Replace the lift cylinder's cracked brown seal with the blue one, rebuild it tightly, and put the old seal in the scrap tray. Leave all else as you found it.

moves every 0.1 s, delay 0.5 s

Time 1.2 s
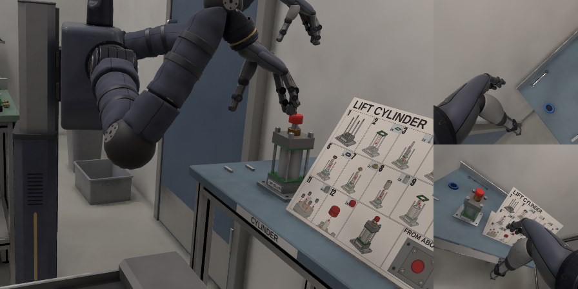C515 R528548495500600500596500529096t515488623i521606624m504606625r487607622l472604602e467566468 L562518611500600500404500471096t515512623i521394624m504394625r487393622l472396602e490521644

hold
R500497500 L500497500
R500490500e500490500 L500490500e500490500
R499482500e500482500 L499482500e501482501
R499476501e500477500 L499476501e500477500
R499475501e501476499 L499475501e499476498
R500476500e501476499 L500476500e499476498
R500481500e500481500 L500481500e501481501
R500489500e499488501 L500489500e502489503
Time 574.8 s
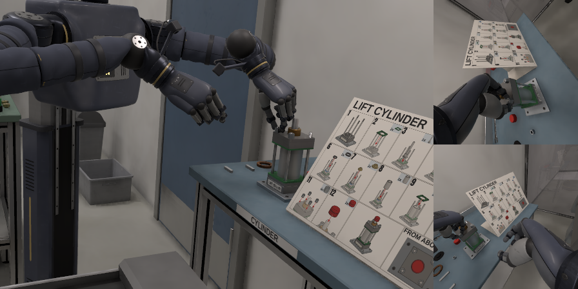C515 R505559512548571552573500432011t515528624i515565625m506543574r490540566l479539560e401539455 L545569547526594523433500574001t515465624i516441626m506456573r490460565l478461558e538536631

L499501503500546500500t500489497i502512496m500500497l500500498
L499501502499545500500t499489496i503515495m500500497r500499497l500499498
L499501502499544501500t497487495i503518493m500500497
L500501502500544501500t496485494i503520492m500500497l500499499
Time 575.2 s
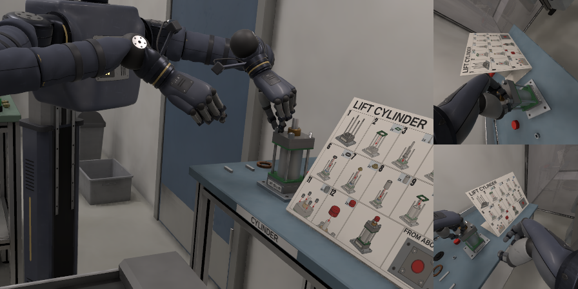C515 R505559512548571552573500432011t515528624i515565625m506543574r490540566l479539560e401539455 L545569547531594514461500592000t516464624i516441626m506456569r490460561l479460555e537537641

L504500502500540500500t497484494i503517493m500499498r499499499l500499499
L504500500499524500500m500499498
Lt495485494r499499499
hold
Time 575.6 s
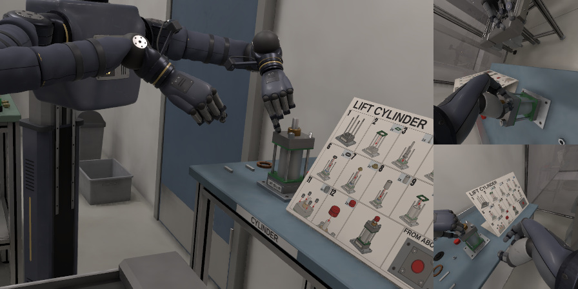C515 R505559512548571552573500432011t515528624i515565625m506543574r490540566l479539560e401538455 L545569547534594493520500598000t519464624i516441626m506456566r491459558l479460552e535537651

Lt493485494r500499499
L501500499501499500500t495490497i502513496
L502500498501492500500t498497499i500504499
L502499498501482500500t500501500i499499500r500501500
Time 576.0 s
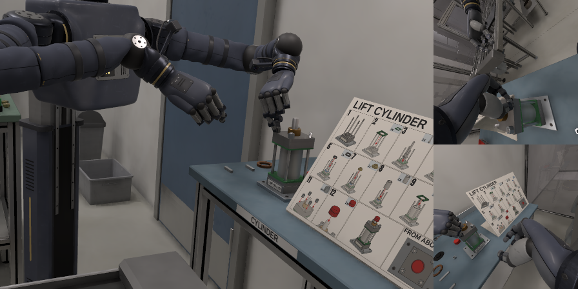C515 R505559512548571552573500432011t515528624i515565625m506543574r490540566l479539560e401538455 L545569547527594478561501579000t520463624i517442625m506455563r490458556l478459551e535539651

L501498498501470500500t500502500i499498500
L501498498500461500500t500503500i500497500
L500498497500457500500t499504500i500496500m500500501r500500501l500500501
L500498497500454500500t497505500i499496499m500500502r500501504
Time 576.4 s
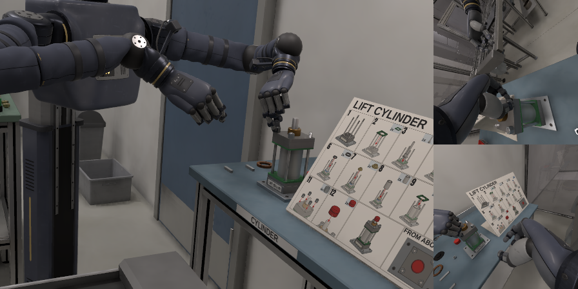C515 R505559512548571552573500432011t515528624i515565625m506543574r490540566l479539560e401538455 L544568547527594479559501580000t520463624i517442626m506455562r490458556l478459551e535539651

L500499497500451499500t496504500i499497499m500501507r500501503l501502505
L501499497500448499500t496503500m500501505r500501506l500501503
L501499497501453500500m500501507l501503504
L500497498501472500500m500500505r500501503l501502503
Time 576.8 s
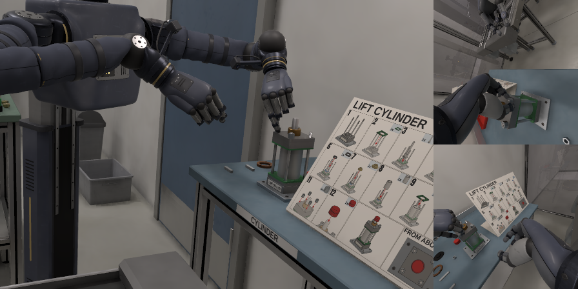C515 R505559512548571552573500432011t515528624i515565625m506543574r490540566l479539560e401538455 L545568547533594495516500599005t521466624i516438626m506455562r490459556l478459551e535537652

L500496500t499501500i500501500m500500505r500500502l501501503
Lr500500502
hold
Lr500500502l500500501
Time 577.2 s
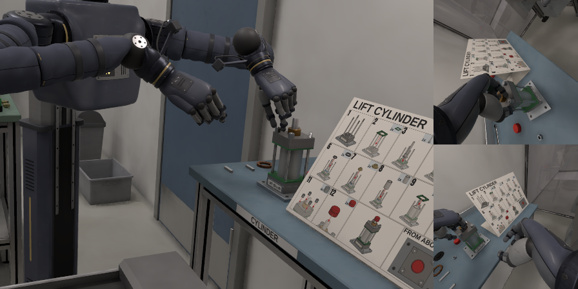C515 R505559512548571552573500432011t515528624i515565625m506543574r490540566l479539560e401538455 L545568547528594518446500584011t516471624i515434625m506456568r490460561l478460555e538536639

hold
Ll500499501
hold
L500497501
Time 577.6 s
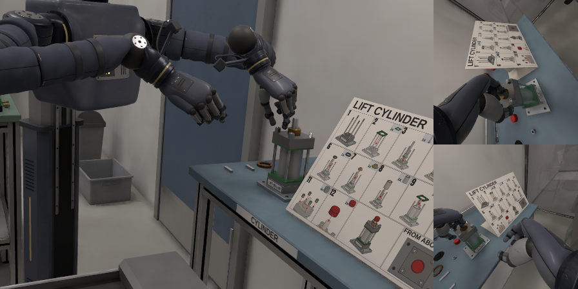C515 R505559512548571552573500432011t515528624i515565625m506543574r490540566l479539560e401538455 L545566547525594523433500574011t515472624i515434625m507457574r490460565l479462558e538535631

L500493500
L500490500
L500490500
L500493500
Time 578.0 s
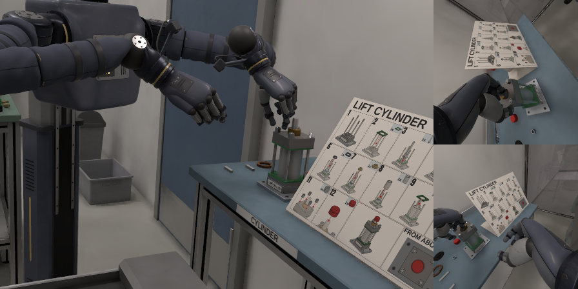C515 R505559512548571552573500432011t515528624i515565625m506543574r490540566l479539560e401538455 L545566547525594523433500575011t515472624i515435625m507456574r490460566l479461559e538535631

L500496500
L500498500
hold
L499499500
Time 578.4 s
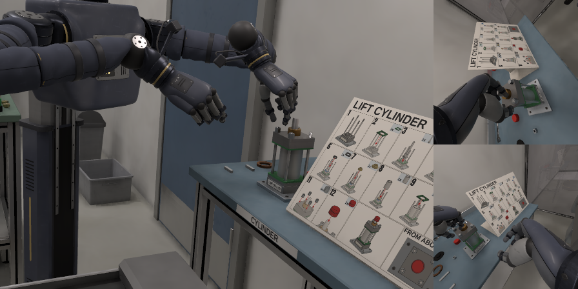C515 R505559512548571552573500432011t515528624i515565625m506543574r490540566l479539560e401538455 L545563547525594523433500575011t515472624i515435625m507456574r490460566l479461559e538534631

hold
hold
hold
L502493507498500502500
L505487517495501506500
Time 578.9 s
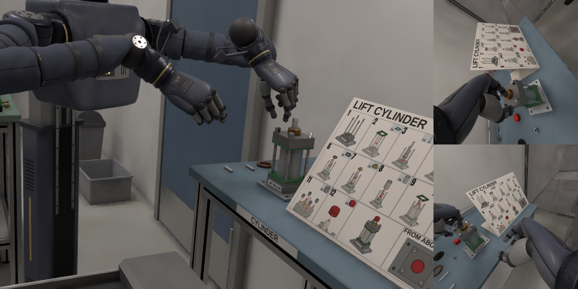C515 R505559512548571552573500432011t515528624i515565625m506543574r490540566l479539560e401538455 L545562547525594523433500575011t515472624i515435625m507456574r490460566l479461559e538533630

L510489533491502512500e497501551
L514497546487504517500e490506572
L516504552485504519500
L515511549486504518500
L510525534490503513500
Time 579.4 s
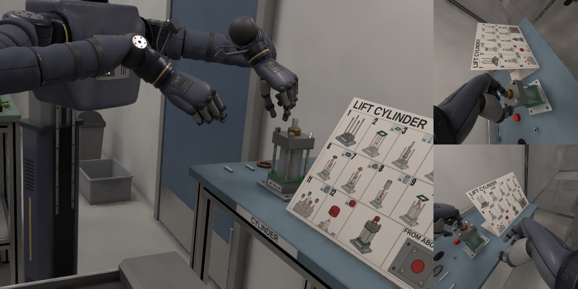C515 R505559512548571552573500432011t515528624i515565625m506543574r490540566l479539560e401538455 L546560549523595521434500575011t515472624i515435625m507456574r490460566l479461559e538533635

L505540518494501508500
L502548507
L502550502
L501551500
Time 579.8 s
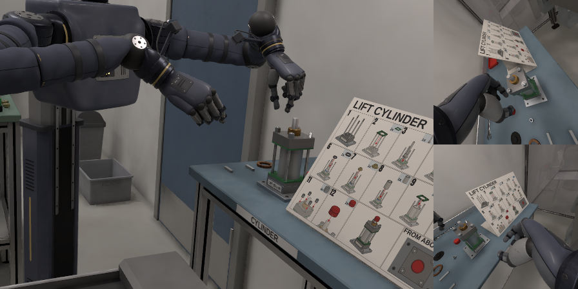C515 R505559512548571552574500432011t515528624i515565625m506543574r490540566l479539560e401539455 L549559565503600504437499578011t515472624i515435625m507456574r490460566l479461559e533535659

L500550500500500500500
L499542500
L499532500e499505500
L499521500e499504501
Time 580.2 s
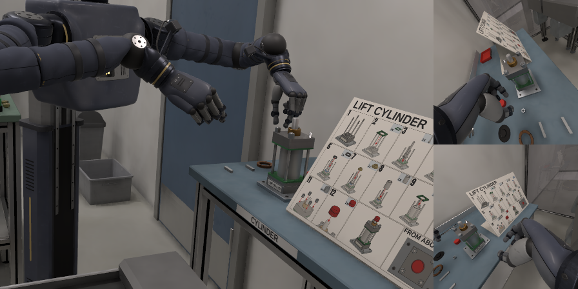C515 R505559512548571552573500432011t515528624i515565625m506543574r490540566l479539560e401539455 L551577574490599493439500579011t515472624i515435625m507456574r490460566l479461559e524541676

L500511500e499503501
hold
hold
L500500500
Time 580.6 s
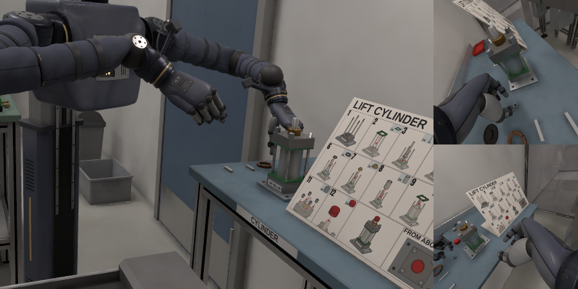C515 R505559512548571552573500432011t515528624i515565625m506543574r490540566l479539560e401539455 L551597574490599493439500580011t515472624i515435625m507456574r490460566l479461559e523546676

hold
hold
L500507500500505500500
L499513501500509500500
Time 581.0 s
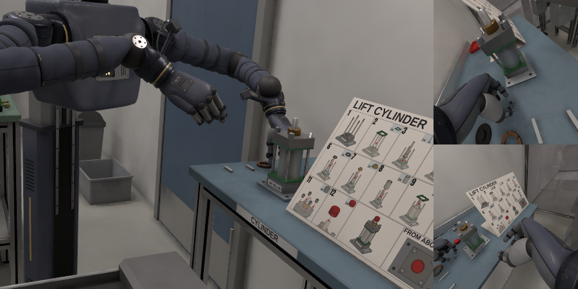C515 R505559512548571552573500432011t515528624i515565625m506543574r490540566l479539560e401539455 L552601574490599493439500579011t515472624i515435625m507456574r490460566l479461559e523547676

L500512501500506500500
L500507500
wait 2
L500500500
hold
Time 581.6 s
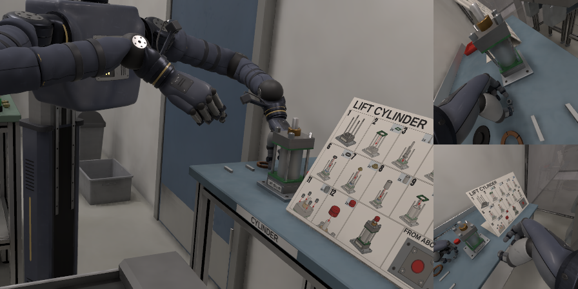C515 R505559512548571552573500432011t515528624i515565625m506543574r490540566l479539560e401539455 L551605575490599494446500584011t515472624i515435625m507456574r490460566l479461559e523547675

Lt500497500i500503500
Lt500496500
Li500504500
Lt500497500i500504500
Lt499497500i500504500
Li500504500
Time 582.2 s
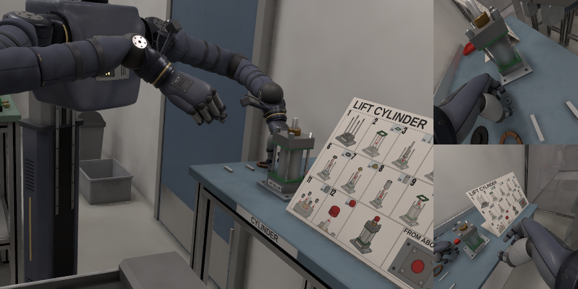C515 R505559512548571552573500432011t515528624i515565625m506543574r490540566l479539560e401539455 L551606575490599493446500584011t515472624i515435625m507456574r490460566l479461559e522548675

Lt500497500i501504500
Lt500498499i500502499
Lt501493498i501507497m500500498r500499498l500500499
Lt502488496i502512495m500500497r500500497l500500497
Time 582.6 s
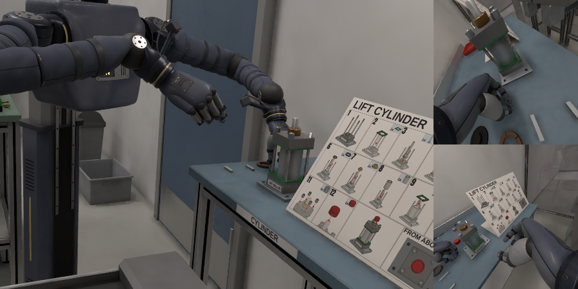C515 R505559512548571552573500432011t515528624i515565625m506543574r490540566l479539560e401539455 L551606575490599493446500584004t515467624i516440625m507456574r490460566l479461559e522548675

Lt502487496i502512496m500500497r500500497l501500497
Lm500500497r500500497
Lm500500497r500500497l501499498
Li502512496m500500497r500500497l500500498
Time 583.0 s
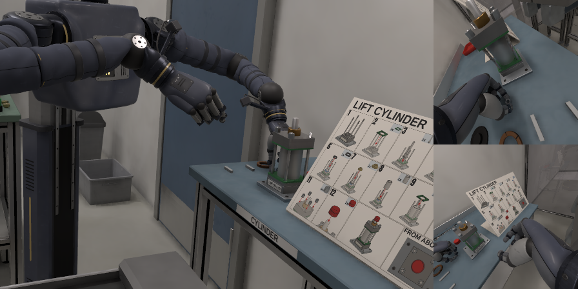C515 R505559512548571552573500432011t515528624i515565625m506543574r490540566l479539560e401539455 L551606575490599493446500584002t515466624i516442625m507456574r490460566l479461559e522548675

Lm500500497r500500497l500500498
L500498500m500500497r500500497l500500498
L500489500
L500476500m500500497r500499498l500499498
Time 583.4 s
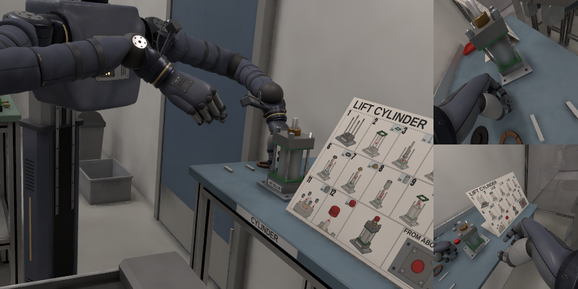C515 R505559512548571552573500432011t515528624i515565625m506543574r490540566l479539560e401539455 L551606575490599493446500584001t515465624i516442625m507456570r490460562l479460556e522548675

L500461500
L499451500
L500446500m500499498r499499499l500499499
L500445500
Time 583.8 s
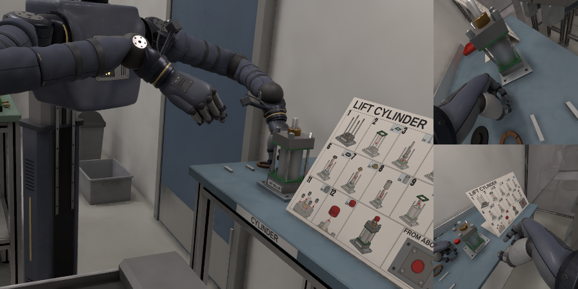C515 R505559512548571552573500432011t515528624i515565625m506543574r490540566l479539560e401539455 L551604575490599493446500584001t515465624i516442625m507456566r490460559l479460553e522547676

L500445500
L501447496r500499499
L506455483500496501500e515487475
L511467469500491501500e519492463
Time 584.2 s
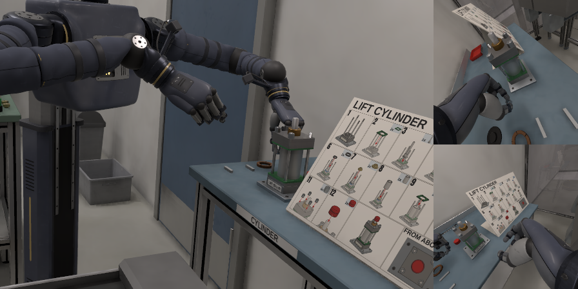C515 R505559512548571552573500432011t515528624i515565625m506543574r490540566l479539560e401539455 L551587575490599493446500584001t515465624i516442625m507456564r490459558l478459552e523543676

L515482457500488500500e520497452
L517494450500487500500e518499447
L518499448500486499500
L518502451500486499500
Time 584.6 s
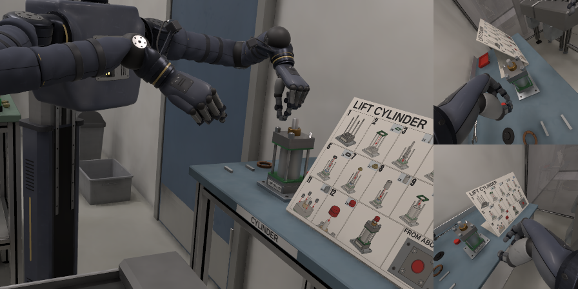C515 R505559512548571552573500432011t515528624i515565625m506543574r490540566l479539560e401539455 L552564573490599493445500584002t515465624i516442625m507455563r490458556l478458551e526538674

L513510464500490499500
L507516479500494499500
L503516492
L501511498
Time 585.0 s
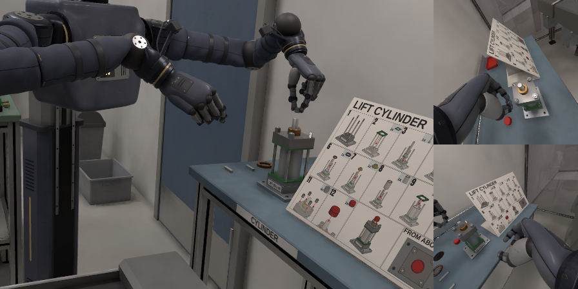C515 R505559512548571552573500432011t515528624i515565625m506543574r490540566l479539560e401539455 L561557552491599491429500571002t515465624i516442625m507455563r490458556l478458551e536536649

hold
hold
hold
hold
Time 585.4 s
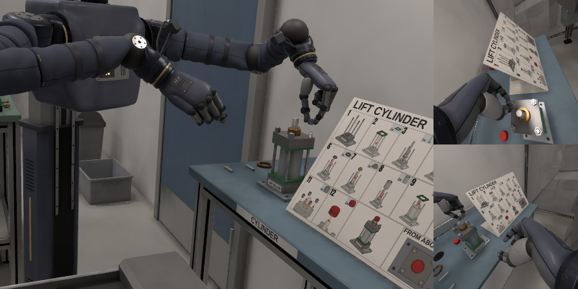C515 R505559512548571552573500432011t515528624i515565625m506543574r490540566l479539560e401539455 L565562541492599491422499563002t515465624i516442625m507455563r490458556l478458551e538537638

hold
L501503500
L501506499
L501506499
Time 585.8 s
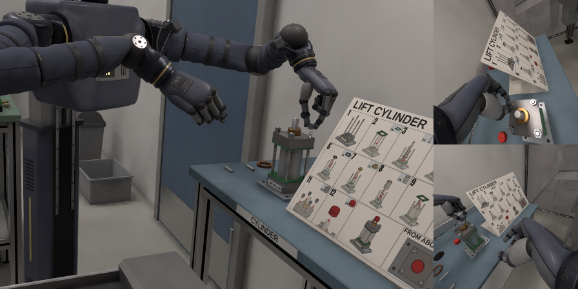C515 R505559512548571552573500432011t515528624i515565625m506543574r490540566l479539560e401539455 L565563541492599491422500563002t515465624i516442625m507455563r490458556l478458551e538538638

L500505500
L500505500
L500505500
L500504500
L500503501
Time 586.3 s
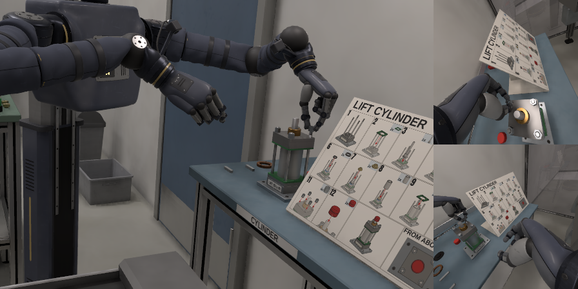C515 R505559512548571552573500432011t515528624i515565625m506543574r490540566l479539560e401539455 L565565541492599491422500563002t515465624i516442625m507455563r490458556l478458551e537539638

hold
L500500500
hold
hold
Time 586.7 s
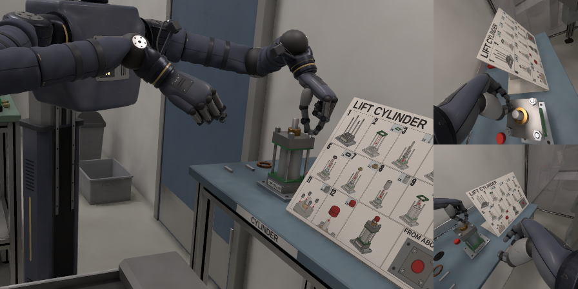C515 R505559512548571552573500432011t515528624i515565625m506543574r490540566l479539560e401539455 L565567540492599491422500563002t515465624i516443625m507455563r490458556l478458551e537540638

L499500500501511499500
L498500499503525497500
L498500499504537494500
L498500499504545493500
L498501500502549492500e500500495
L498501501501550491500
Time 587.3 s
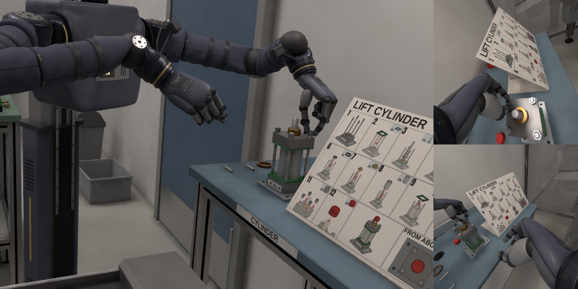C515 R505559512548571552573500432011t515528624i515565625m506543574r490540566l479539560e401539455 L565568541493599492427500568002t515465624i516442625m507455563r490458556l478458551e537540639

L498500501500550494500
L499501501499550497500
L500501501499551499500
L500500501500550500500
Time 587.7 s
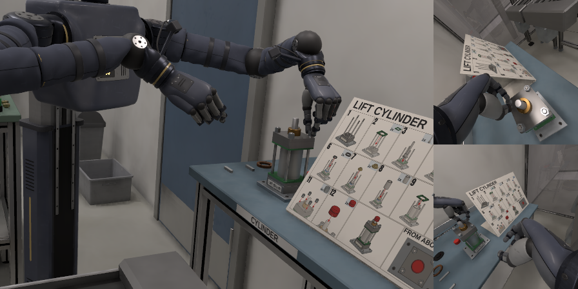C515 R505559512548571552573500432011t515528624i515565625m506543574r490540566l479539560e401539455 L565568540500600500481500598002t515465624i516442625m507455563r490458556l478458551e537540637

L500500501501546500500
L500501501501542500500
L500501501501531500500
L500500501501515499500
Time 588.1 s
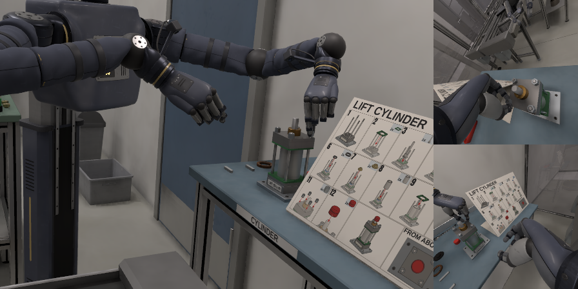C515 R505559512548571552573500432011t515528624i515565625m506543574r490540566l479539560e401539455 L565568541505600496554500584001t515465624i516442625m507455563r490458556l478458551e537539625

L500500501501504499500
hold
hold
L500500501501488499500t501493498i501506498
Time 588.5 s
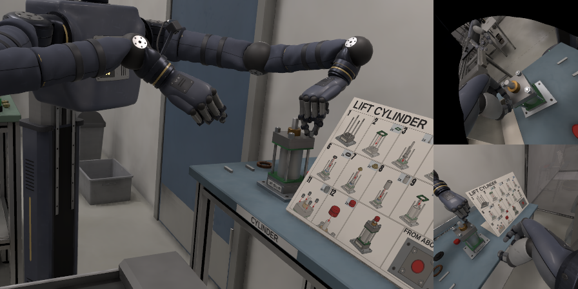C515 R505559512548571552573500432011t515528624i515565625m506543574r490540566l479539560e401539455 L565568541501600494590501543002t515465624i516442625m507455563r490458556l478458551e535534607

L500498501500475499500t501500500i500501500e513514540
L500497501499462499500t500501500i500498500
L500496501500453499500t501502500i500497500
L500496501499450499500t501503500i500497500e507512556
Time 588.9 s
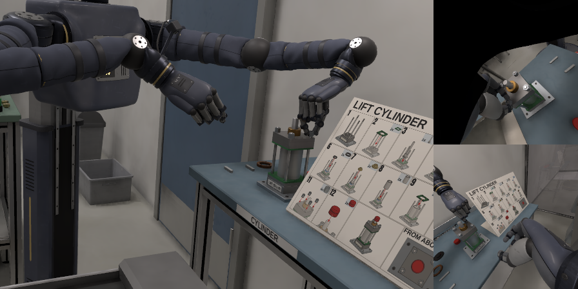C515 R505559512548571552573500432011t515528624i515565625m506543574r490540566l479539560e401539455 L565568541501600494593501535002t515466624i516443625m507455563r490458556l478458551e533531601

L500497499499449499500t500502500e504504549
L500499499499449502500t500501500
L501500499499449505500m500500501
L502500500498449507500i499499500m500500502r500502503l500500503
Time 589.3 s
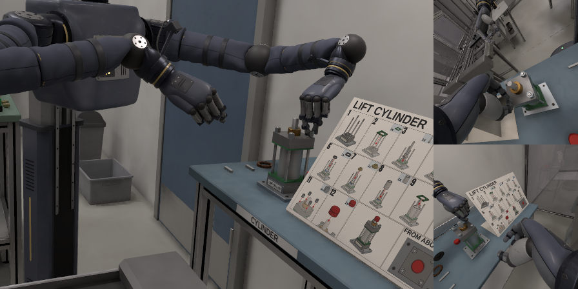C515 R505559512548571552573500432011t515528624i515565625m506543574r490540566l479539560e401539455 L565567541504600497564499577005t515468624i516440625m507455563r490458556l478458551e537538620

L501501500497450508500m500501507r500502506l501502505
L500502501496450509500t500501500i500499500m500501504r500501505l500501503
L500503501495453508500i500499500m499501507r500500503l501503504
L501502500496471504500m499500505r500500502l500501504
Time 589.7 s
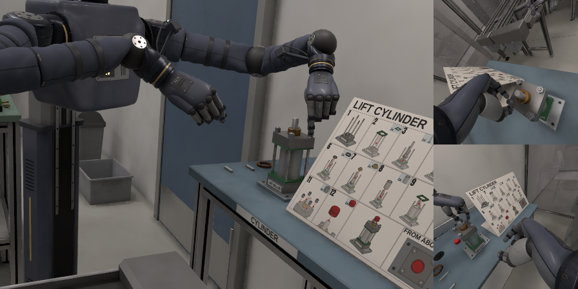C515 R505559512548571552573500432011t515528624i515565625m506543574r490540566l479539560e401539455 L565567541502600501494499600008t515469624i516438625m507455563r490458556l478458551e538538636

L500500499498490501500m500500505r500500502l501501503
Lm500500502r500500502
Lm500500502r500500502l500500501
Lt500497500i500505500r500500502l500500501
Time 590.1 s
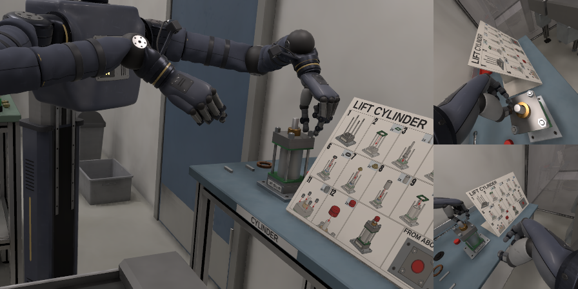C515 R505559512548571552573500432011t515528624i515565625m506543574r490540566l479539560e401539455 L565567541493600494434500575008t515470624i515437626m507456568r490460562l478460555e537538639

Lt500496500r500500502
Li501506500
Lt500496500i501506500
Li500501499
Lt500498499i501505498
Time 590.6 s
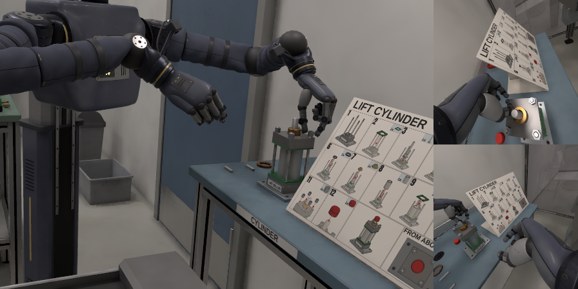C515 R505559512548571552573500432011t515528624i515565625m506543574r490540566l479539560e401539455 L565568541492599490422500563009t515470624i515436626m506457574r490460565l479461559e537539639

Lt501492497i502511496m500500498r500500498l500500498
Lt501486495i503517494m500500497r500500497l501500497
L500500500501503500500t501485495i503518493m500500497
L499500500503519497500t501485495m500500497r500500497l501499497
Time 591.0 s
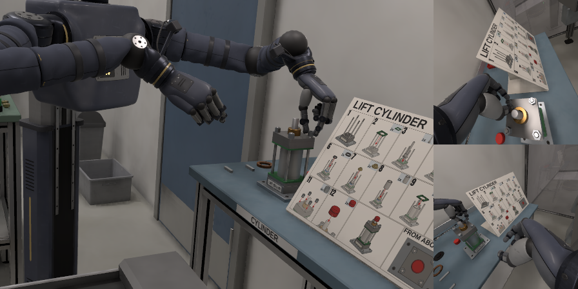C515 R505559512548571552573500432011t515528624i515565625m506543574r490540566l479539560e401539455 L565567541492599490422500563003t515467624i516441626m506456574r490460566l479461560e537539639

L498500500504537494500m500500497r500500497
L498500500504546493500t502485495m500500497l501500498
L499500500503549492500m500500497r500500497l500500498e501497493
L499500501501551492500
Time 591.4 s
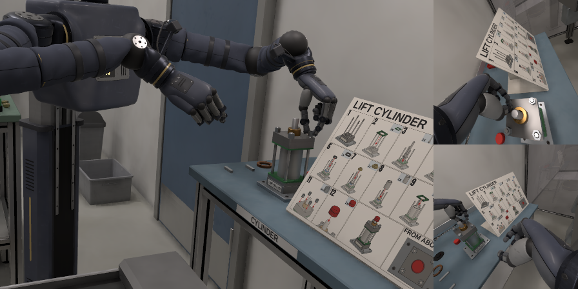C515 R505559512548571552573500432011t515528624i515565625m506543574r490540566l479539560e401539455 L565568540492599490423500563001t515465624i516443625m506456572r490460564l479461557e537539639

L499500502500551493500t503485495m500500497r500499497l500500498
L499500502499551496500
L500500502500553499500m500500497r500499498l500499498
L501500501500553500500
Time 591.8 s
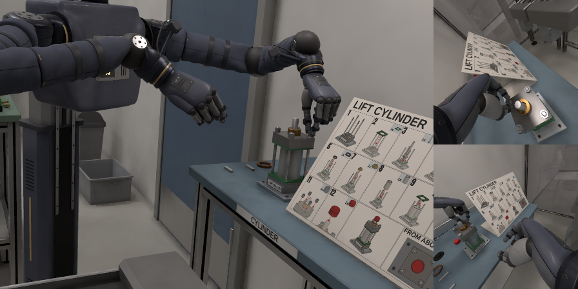C515 R505559512548571552573500432011t515528624i515565625m506543574r490540566l479539560e401539455 L565568540498600500467500594001t514465624i517443625m506456569r490460561l479461555e537539639

L501500501500547501500
L500500501501542500500m500499498r499499499l500499499
L500500501501533500500
L500500501501517500500
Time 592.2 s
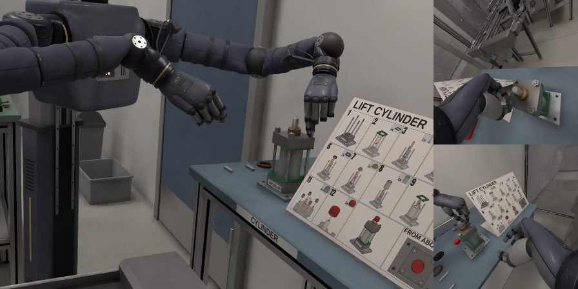C515 R505559512548571552573500432011t515528624i515565625m506543574r490540566l479539560e401539455 L565568541506600498542500591001t515465624i517442625m506456565r490459558l479460553e538539631

Lt503485495r500498499
hold
hold
L500499500500488499500t502491497i501509497r500501500
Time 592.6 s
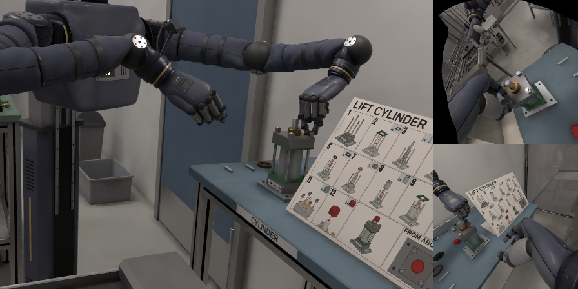C515 R505559512548571552573500432011t515528624i515565625m506543574r490540566l479539560e401539455 L565568541502600495590500544001t515465624i517443625m506455563r490459556l478459551e535533608

L500498500500475499500t500499500i500501500e513512540
L500496501499463500500t500501500i500498500
L500496501499454500500t500502500i500497500
L500497500498450499500t501503500i500497500
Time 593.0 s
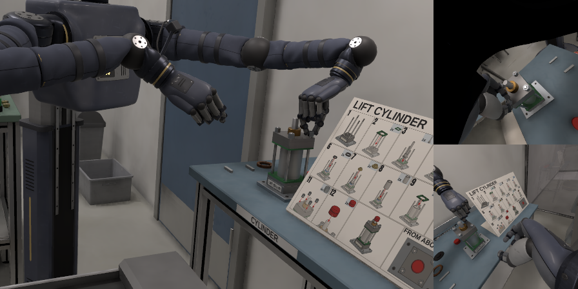C515 R505559512548571552573500432011t515528624i515565625m506543574r490540566l479539560e401539455 L565568541501600495594500535002t515465624i517443625m506455562r490457556l478459551e533530601

L500498500499449499500t500502500
L500499500499449503500e502500536
L500500499499450506500i500500499
L501501499499450507500i499499499m500501504r500500503l500500502
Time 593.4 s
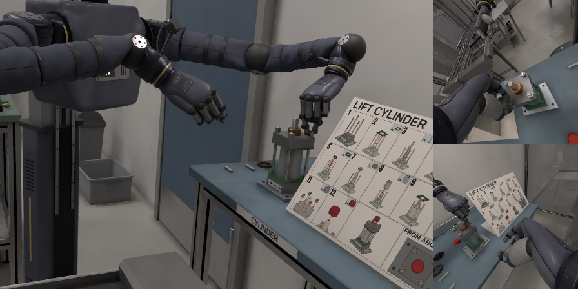C515 R505559512548571552573500432011t515528624i515565625m506543574r490540566l479539560e401539455 L565567541505600497564499577005t515467624i517440626m506455562r490458556l478459551e537536620

L501501500497450508500t500501500m500501506r500501504l500501503
L501502501495450508500i499498500m500501504r500502507
L501503501495453508500m500500506r500501505l501502505
L501502500496471505500m500500505r500500504l500500503
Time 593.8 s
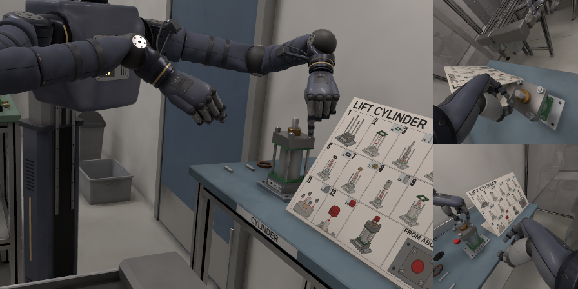C515 R505559512548571552573500432011t515528624i515565625m506543574r490540566l479539560e401539455 L565566541502600501493500600007t515469624i517438626m506455562r490458556l478459551e538537637

L500501499499490501500i499500500m500500505r500500502l500500503
L500500500500498500500r500500502l500500502
Lm500500502r500500502
Lr500500502
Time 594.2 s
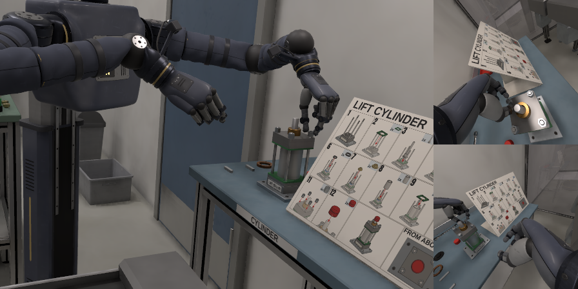C515 R505559512548571552573500432011t515528624i515565625m506543574r490540566l479539560e401539455 L565567541493599492428500570008t515470624i516436625m506456568r490460562l478460554e537537640

Lt500497500i500503500l501501502
Lt500496500
Li501504500
Lt500497500i501504500
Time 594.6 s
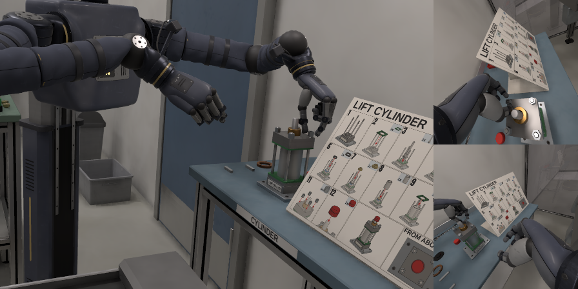C515 R505559512548571552573500432011t515528624i515565625m506543574r490540566l479539560e401539455 L565567541493599490422500563008t515470624i515436625m507457573r490460565l478460558e537538639

Lt500501500i501504500
Lt499500500i500501500
Lt500493498i500506498m500500499r500500499l500499499
Lt501487496i502512495m500500497r500500497l501500497
L499500500501503500500t502484495i503515494e500497502
